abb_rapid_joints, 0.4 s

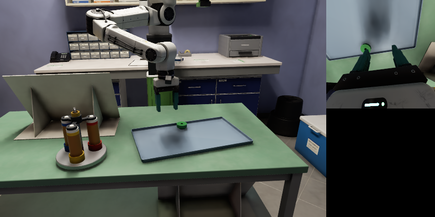R joints 56 87 -110 109 -102 70 43, 736 -14 119, 6 2 -100, 22 -98 0, 63. Torso joints 541. Base. Camera 1651 -84 470, -93 5 -36, 7 100 -2
MoveAbsJ [56.0,87.1,-109.7,108.8,-101.8,69.7,43.1], vmax, fine, tool0;
g_MoveTo 62.5;
Set_torso [540.8];
Set_base [0.0,0.0,0.0];

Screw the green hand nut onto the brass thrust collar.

MoveAbsJ [46.8,82.1,-113.6,107.9,-105.6,70.3,47.5], vmax, fine, tool0;
